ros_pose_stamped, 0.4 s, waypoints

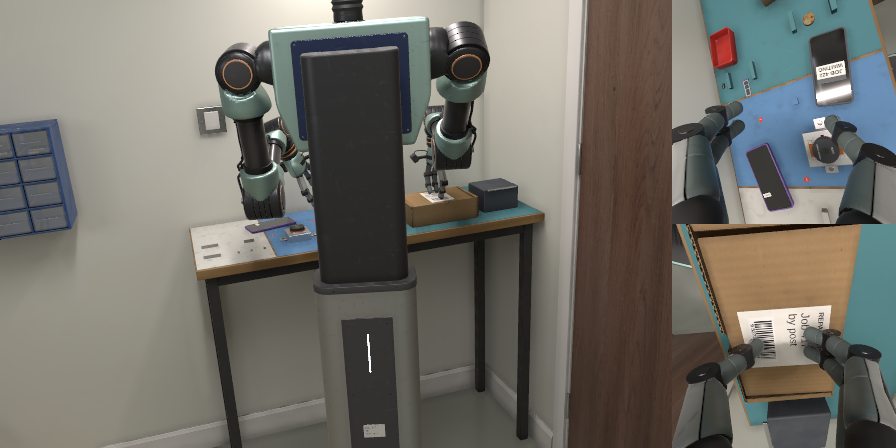R 593 -232 83, 4 1 -100, 96 27 4, 44, tips 0 -31 145, 12 30 146, -12 30 146. L 520 147 131, 35 -37 -86, -93 0 -37, 90, tips 0 55 145, 12 -53 147, -12 -53 147. Base. Camera -1322 -21 639, 95 6 -32, 3 -100 -8
right_pose: {position: {x: 0.5928, y: -0.2319, z: 0.0827}, orientation: {x: 0.603, y: 0.797, z: 0.015, w: 0.013}}
right_gripper: {position: 0.0439}
right_thumb: {thumb_x: 0.0000, thumb_y: -0.0314, thumb_z: 0.1453}
right_index: {index_x: 0.0115, index_y: 0.0295, index_z: 0.1463}
right_middle: {middle_x: -0.0115, middle_y: 0.0297, middle_z: 0.1463}
left_pose: {position: {x: 0.5197, y: 0.1465, z: 0.1307}, orientation: {x: 0.656, y: -0.707, z: 0.265, w: 0.001}}
left_gripper: {position: 0.0903}
left_thumb: {thumb_x: 0.0000, thumb_y: 0.0546, thumb_z: 0.1453}
left_index: {index_x: 0.0115, index_y: -0.0527, index_z: 0.1467}
left_middle: {middle_x: -0.0115, middle_y: -0.0529, middle_z: 0.1469}
base: {forward: 0.0000, left: 0.0000, turn_left: 0.000}

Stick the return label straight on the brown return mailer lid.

right_pose: {position: {x: 0.5768, y: -0.2200, z: 0.0834}, orientation: {x: 0.603, y: 0.797, z: 0.016, w: 0.014}}
right_gripper: {position: 0.0437}
right_thumb: {thumb_x: 0.0000, thumb_y: -0.0314, thumb_z: 0.1455}
right_index: {index_x: 0.0115, index_y: 0.0298, index_z: 0.1465}
right_middle: {middle_x: -0.0115, middle_y: 0.0303, middle_z: 0.1462}
left_pose: {position: {x: 0.5200, y: 0.1463, z: 0.1308}, orientation: {x: 0.656, y: -0.707, z: 0.264, w: 0.001}}
left_gripper: {position: 0.0905}
left_thumb: {thumb_x: 0.0000, thumb_y: 0.0539, thumb_z: 0.1452}
left_index: {index_x: 0.0115, index_y: -0.0531, index_z: 0.1467}
left_middle: {middle_x: -0.0115, middle_y: -0.0533, middle_z: 0.1469}
base: {forward: 0.0001, left: -0.0001, turn_left: 0.000}
